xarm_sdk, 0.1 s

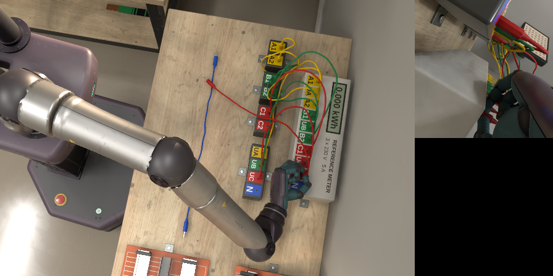R 718 62 112, 74 64 -19, -66 75 -5, 0, tips 17 37 106, 19 56 108, 7 45 63, -11 43 56, -22 42 51. Base. Camera 540 -175 1435, -7 19 -98, 96 28 -2
arm.set_servo_cartesian([717.7, 62.5, 112.2, -164.7, 78.5, -123.5])
arm.set_gripper_position(0)
arm.move_thumb(17.4, 36.9, 105.9)
arm.move_index(18.7, 56.2, 108.3)
arm.move_middle(6.5, 44.8, 62.6)
arm.move_ring(-10.5, 42.5, 55.6)
arm.move_little(-22.0, 41.6, 51.2)
base.move(0.0, 0.0, 0.0)

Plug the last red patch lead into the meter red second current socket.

arm.set_servo_cartesian([717.2, 62.6, 114.1, -164.3, 78.7, -123.0])
arm.move_thumb(17.9, 43.9, 101.9)
arm.move_index(20.2, 48.2, 103.8)
arm.move_ring(-10.8, 42.8, 55.3)
arm.move_little(-21.5, 41.6, 51.1)
base.move(-0.1, 0.0, 0.0)
